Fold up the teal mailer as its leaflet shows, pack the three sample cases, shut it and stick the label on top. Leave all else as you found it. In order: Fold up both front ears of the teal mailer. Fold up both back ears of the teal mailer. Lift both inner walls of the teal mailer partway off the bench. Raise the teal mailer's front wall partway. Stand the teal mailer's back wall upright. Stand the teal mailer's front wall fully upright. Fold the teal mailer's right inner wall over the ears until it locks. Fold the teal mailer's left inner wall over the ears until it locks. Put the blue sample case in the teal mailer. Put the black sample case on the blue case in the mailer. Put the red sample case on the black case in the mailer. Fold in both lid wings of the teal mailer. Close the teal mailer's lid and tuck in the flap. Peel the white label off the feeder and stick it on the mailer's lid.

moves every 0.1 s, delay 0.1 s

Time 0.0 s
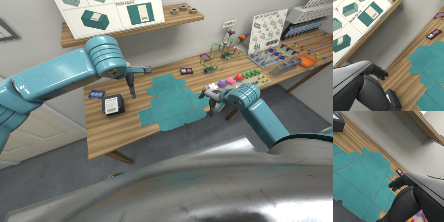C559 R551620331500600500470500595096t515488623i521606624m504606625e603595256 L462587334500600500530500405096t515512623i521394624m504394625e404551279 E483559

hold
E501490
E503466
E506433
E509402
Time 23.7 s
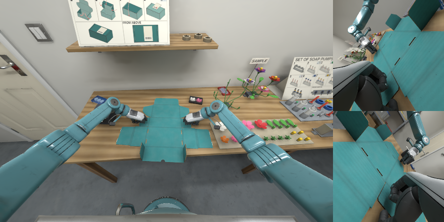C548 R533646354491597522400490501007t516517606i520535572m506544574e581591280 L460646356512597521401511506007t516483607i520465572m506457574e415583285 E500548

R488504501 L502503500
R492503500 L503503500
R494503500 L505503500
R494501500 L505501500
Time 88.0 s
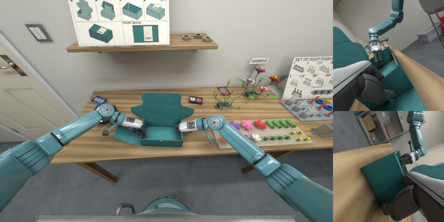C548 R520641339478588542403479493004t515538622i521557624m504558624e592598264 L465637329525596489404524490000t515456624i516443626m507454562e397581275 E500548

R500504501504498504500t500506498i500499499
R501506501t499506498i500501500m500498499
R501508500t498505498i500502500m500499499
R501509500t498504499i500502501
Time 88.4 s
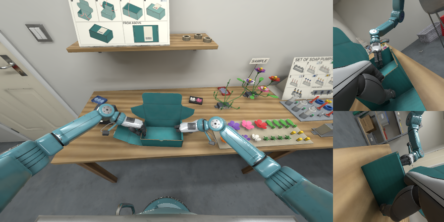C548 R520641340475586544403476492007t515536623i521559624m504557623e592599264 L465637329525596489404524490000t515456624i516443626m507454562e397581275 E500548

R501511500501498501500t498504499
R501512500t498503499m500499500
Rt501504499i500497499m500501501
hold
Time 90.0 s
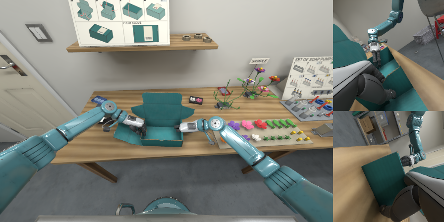C548 R520641340474586543403475491009t514534623i521558624m505558624e591599264 L466637330521596482402520492000t515457624i516444626m507455562e400580279 E500548

hold
L500501501500500500500
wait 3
Lt502494498i501506498
Lt501498499i501502499
Lt500501500i500499500
Lt500501500
Lt500502500i499499500
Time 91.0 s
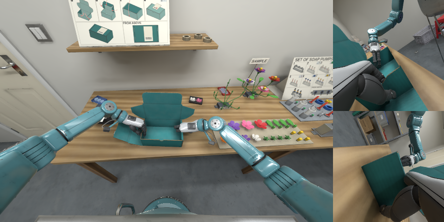C548 R520641340474586543403475491009t514534623i521558624m505558624e591599264 L466637330521596483402520492000t515459624i516442626m507454562e400580278 E500548

Lt500502500i499498500
Lt500507500i499495500m500501501
Lt500512500i499490499m500501505
Lt500517500i499486499m499503507
Lt500519500i500484500m499501508
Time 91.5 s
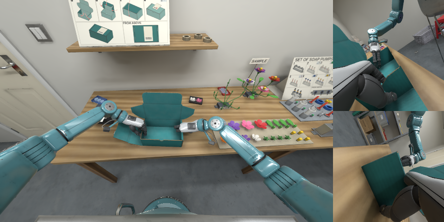C548 R520641340474586543403475491009t514534623i521558624m505558624e591599264 L466637330521596483402520492007t515468624i515435625m507456565e400580278 E500548

Lt500514500m499500507
Lm500500508
Li500499500m500499509
Lm500498509
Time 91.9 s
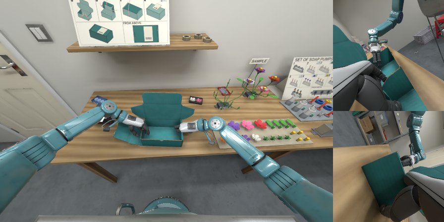C548 R520641340474586543403475491009t514534623i521558624m505558624e591599264 L466636330521596483402520492029t515484624i515422626m506457573e400580279 E500548

hold
hold
Lm500501502
L499506500498500501500
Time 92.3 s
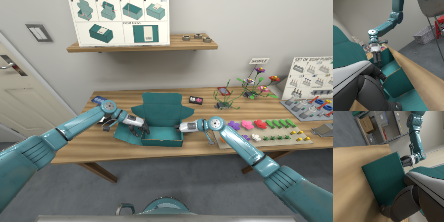C548 R520641340474586543403475491009t514534623i521558624m505558624e591599264 L466636330521596483402520492031t515484624i515422626m506455580e400580279 E500548

L498507499497500502500
L497505500497500502500m500501500
L497502501m501502499
L497494503500500501500m501502498
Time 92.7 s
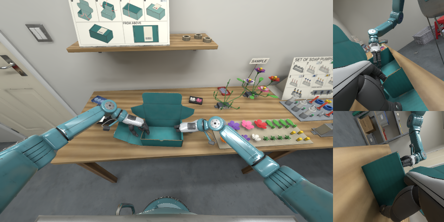C548 R520641340474586543403475491009t514534623i521558624m505558624e591599264 L465636330520596481402519492031t515484624i515422626m506456579e400580279 E500548

L496484505502501501500m500500499
L495476506503501500500m500499496
L495475506504501500500
L495475507504501500500
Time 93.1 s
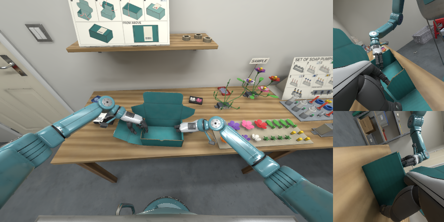C548 R520641340474586543404475491008t514535623i521558624m505558624e591599264 L463628331520597485402519494030t515484624i515422626m506456576e397576279 E500548

L494476507505501500500m500500499
L487477508507502499500
L478480507508502498500
L464486508511502496500
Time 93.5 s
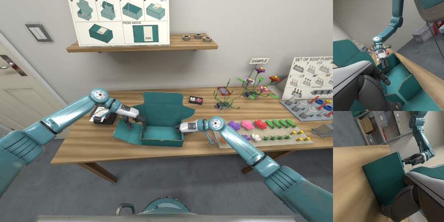C548 R520641340473586543404475491008t514535623i521558624m505558624e591599264 L459618334520598493402520498030t515484624i515422626m506456575e393572278 E500548

L454491508513502495500e476492480
L448494508514502494500e477492479
L450495508513502494500
L467497505509501496500
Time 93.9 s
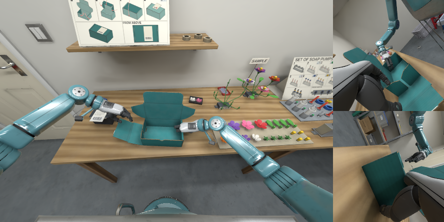C548 R520641340473586543404475491008t514535623i521558624m505558624e591599264 L440614338527596511404527505030t515484624i515422626m506456575e384569269 E500548

L487499502
hold
hold
L500501501
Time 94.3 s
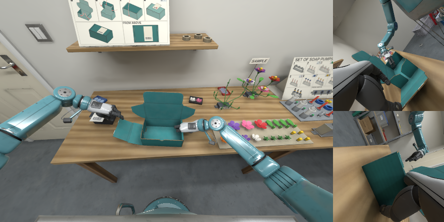C548 R520641340473586543404475491008t514535623i521558624m505558624e591599264 L435613339530594516404529507030t515484624i515422626m506456575e383569268 E500548

Lt500501500i500499500
Lt500506501i501493501m499499509
Lt500515501i503484501m499493529
Lt500523500i505477499m498466546
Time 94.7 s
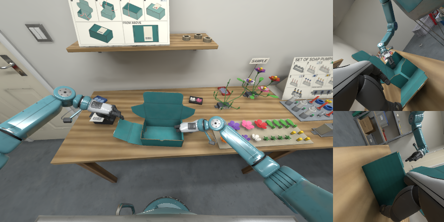C548 R520641340473586543404475491008t514535623i521558624m505558624e591599264 L435613339529594516404529507036t515488625i516417626m506456581e383569268 E500548

Lt500521498i504481498m499446539
Lm500452519
Li502496499m499469503
Lm500485499
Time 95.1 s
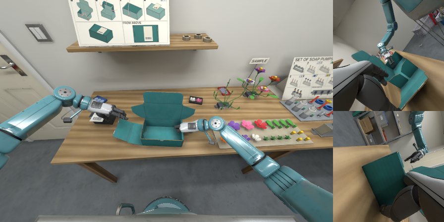C548 R520641340473586543404475491008t514535623i521558624m505558624e591599264 L435613339529594516404529507096t515511623i520396625m505404626e383569268 E500548

hold
L496502501500500499500t500496501i500506501m500508500
L487505502500501496500t500490501i500512501m500513500
L479508503500501494500t500486501i500512501m500512500
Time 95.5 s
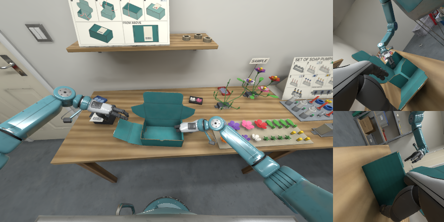C548 R520641340473586543404475491008t514535623i521558624m505558624e591599264 L433614339530594516405530507095t515509624i521399625m504400625e383570268 E500548

L477509503499501493500t500487500i500511500m500512500
L477509503499502493500t500489500i500511500m500512500
L477509503500502494500t500488500i500511500m500512500
L479510503500501494500t500495500i500509500m500505500
